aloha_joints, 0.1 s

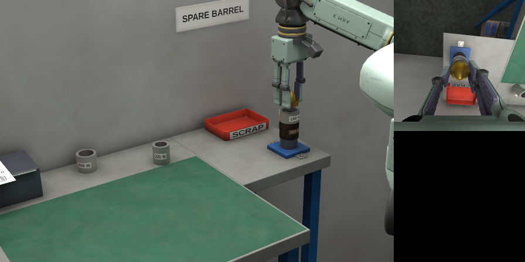R joints 57 107 -74 79 -75 109 -161, 758 -150 140, 0 0 -100, -12 99 0, 38. Torso joints 550. Base. Camera -351 740 668, 80 -46 -40, -51 -86 -3
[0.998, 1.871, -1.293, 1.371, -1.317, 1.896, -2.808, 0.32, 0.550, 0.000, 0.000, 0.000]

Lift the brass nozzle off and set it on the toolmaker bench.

[0.971, 1.902, -1.297, 1.325, -1.298, 1.909, -2.678, 0.24, 0.550, 0.000, 0.000, 0.000]
